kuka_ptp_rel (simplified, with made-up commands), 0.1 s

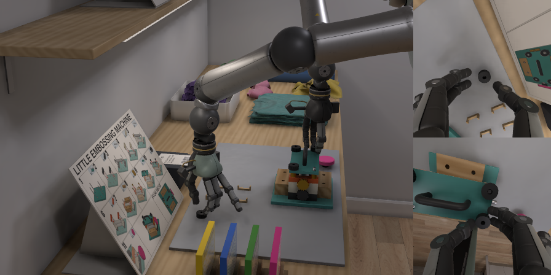R joints 103 12 -127 124 -55 -7 -91, 355 -65 134, 0 -1 -100, 29 -96 1, 25, tips 0 -21 145, 23 19 146, 0 22 148, -23 103 129. L joints 83 17 -119 57 -60 10 -78, 636 198 51, 1 1 -100, 85 -53 1, 40, tips 0 29 145, 23 -28 147, 0 -28 147, -23 -103 129. Torso joints 878. Base. Camera 337 1568 765, 19 -92 -35, -98 -21 -1

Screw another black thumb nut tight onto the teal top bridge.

R: PTP_REL {A1 -0.89, A2 0.45, A3 0.69, A4 -0.41, A5 -0.90, A6 -0.17, A7 9.40}
R: GRIP(9.3)
R: SET_thumb({thumb_x 0.0, thumb_y 1.3, thumb_z -1.4})
R: SET_index({index_x 0.0, index_y -0.7, index_z -1.5})
R: SET_middle({middle_x 0.0, middle_y -3.8, middle_z -0.8})
R: SET_ring({ring_x 0.0, ring_y -1.9, ring_z 1.3})
L: PTP_REL {A1 -0.15, A2 -0.12, A3 -0.06, A4 -0.27, A5 0.11, A6 0.05, A7 -0.08}
L: GRIP(39.3)
SET_torso({t1 1.3})
